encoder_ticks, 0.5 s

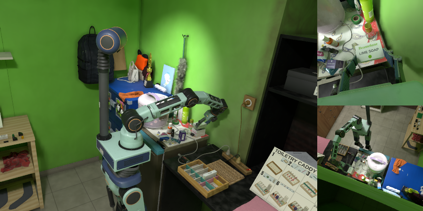R joints 12 67 22 49 16 67 -98, 713 119 109, 3 57 -82, 100 -4 1, 88. Torso joints 442. Base. Camera -542 -1033 920, 54 75 -38, 83 -55 8
2189,2816,2300,2602,2231,2805,931,88,442,0,0,2048

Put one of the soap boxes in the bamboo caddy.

2083,2571,2124,2926,2085,2681,1036,79,442,0,0,2048
